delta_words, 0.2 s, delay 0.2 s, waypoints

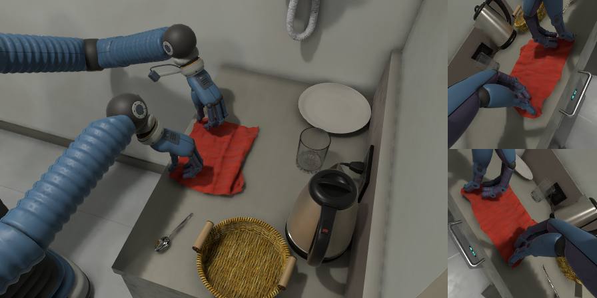R -122 820 619, -5 100 0, 100 5 1, 22, tips 15 23 144, 23 60 142, 6 60 142, -11 61 137. L -63 821 789, -4 100 4, -73 -5 68, 20, tips 15 -25 145, 23 -59 142, 6 -61 141, -11 -61 137. Camera 1613, 0 77 64, 100 1 0

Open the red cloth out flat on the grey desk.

R right 12 up 17 near 6 open 1t500500501i500500500m500500500r500500500 L right 10 up 16 near 4 tipaway 0 open 5t500503500i500497501m500498501r500500500
